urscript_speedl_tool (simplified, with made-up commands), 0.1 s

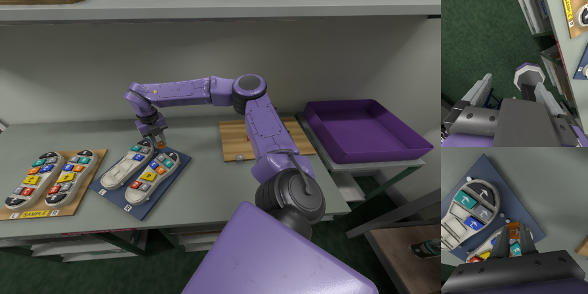R -249 484 455, 1 100 0, 82 -1 57, 23. L -546 286 -93, 0 100 0, 59 0 81, 94. Base. Head -54 48. Camera 1416, 0 75 67, 100 0 0

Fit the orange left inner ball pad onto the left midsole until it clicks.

right: speedl(in_tool([0.151, -0.185, -0.001, -0.01, -0.03, -1.24]), a=5)
right: rq_move(254)
left: speedl(in_tool([0.000, 0.000, 0.000, 0.00, 0.00, 0.00]), a=5)
left: rq_move(0)
set_base([0.000, 0.000, 0.00])
set_head([0.00, 0.00])
